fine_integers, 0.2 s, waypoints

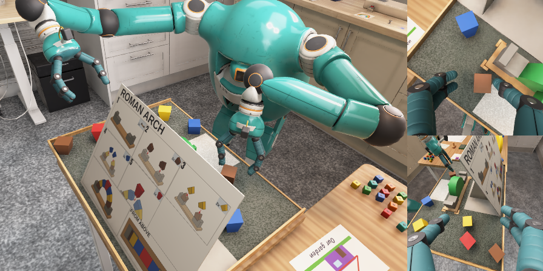R 612 -189 235, 0 72 -69, 100 0 0, 93, tips 0 -55 145, 12 54 147, -12 54 147. L 462 205 91, 32 10 -94, 32 -95 1, 63, tips 0 41 145, 12 -40 146, -12 -40 146. Base. Camera 995 424 648, -65 -41 -64, -58 81 8
61223,-18892,23502,-17444,-17439,-7460,9273,0,-5544,14525,1152,5438,14685,-1151,5439,14685,46230,20451,9051,-30055,-4956,-5293,6346,0,4098,14516,1152,-3959,14638,-1151,-3958,14638,0,0,0

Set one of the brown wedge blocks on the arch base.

61223,-18899,23497,-17445,-17439,-7461,9287,0,-5554,14520,1151,5477,14681,-1151,5477,14681,45466,18924,9952,-30049,-4966,-5310,6392,0,4146,14486,1152,-3992,14641,-1151,-3992,14641,-1,1,0
